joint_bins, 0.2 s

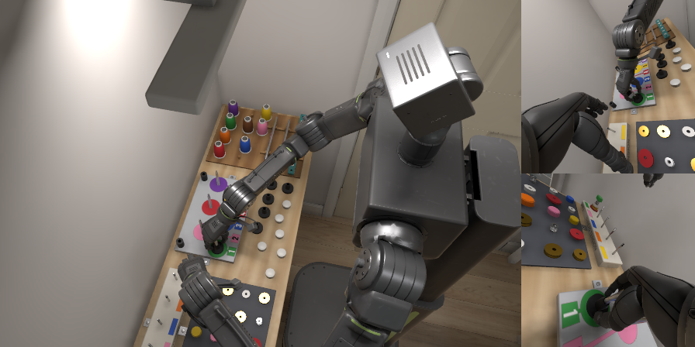R joints 32 18 -66 85 26 -49 19, 472 28 44, -1 0 -100, 73 69 -1, 17, tips 13 19 104, 13 60 105, 5 37 62, -8 34 52, -18 33 48. L joints 17 47 -26 115 63 -69 -19, 452 188 196, 0 0 -100, -57 82 0, 81, tips 13 10 103, 18 -89 104, 3 -89 105, -11 -90 102, -24 -88 86. Torso joints 819. Base. Camera 236 504 1201, 12 -54 -83, -98 -21 0

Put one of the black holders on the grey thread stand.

136 134 132 154 134 105 134 54 128 128 128 128 128 128 128 128 130 128 128 129 128 128 128 128 128 128 128 128 128 128 255 128 128 128 128 128 128 128 128 128 128 128 128 128 128 128 128 128 128 128
